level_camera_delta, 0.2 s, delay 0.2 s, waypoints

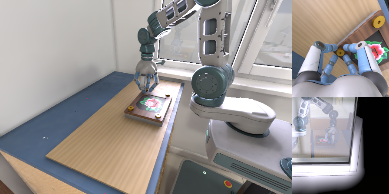R 13 329 646, 0 100 0, -32 1 -95, 31, tips 0 -25 157, 25 0 157, 0 25 157, -25 0 157. Base. Camera 393, 2 51 86, 100 -4 0

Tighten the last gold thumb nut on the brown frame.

R500499500500441500499t500500500i499500500m500500500r501500500 B500500500
